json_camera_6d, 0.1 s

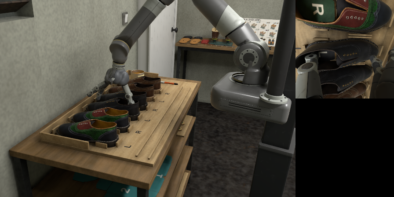R -163 13 1390, -15 90 42, -93 -27 24, 152, tips 0 -93 176, 30 124 157, 0 90 178, -30 125 157. Base. Camera 641, 2 -92 -39
{"arm": {"position": [-0.163, 0.013, 1.390], "rotation": [-0.323, 0.357, -0.877, -0.935, -0.266, 0.236], "gripper": 0.152, "thumb": [0.000, -0.093, 0.176], "index": [0.030, 0.124, 0.157], "middle": [0.000, 0.090, 0.178], "ring": [-0.030, 0.125, 0.157]}, "base": [0.000, 0.000, 0.000]}

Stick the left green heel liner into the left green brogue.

{"arm": {"position": [-0.163, 0.015, 1.391], "rotation": [-0.323, 0.357, -0.877, -0.935, -0.266, 0.236], "gripper": 0.152, "thumb": [0.000, -0.093, 0.176], "index": [0.030, 0.124, 0.157], "middle": [0.000, 0.090, 0.178], "ring": [-0.030, 0.124, 0.157]}, "base": [0.000, 0.000, 0.000]}
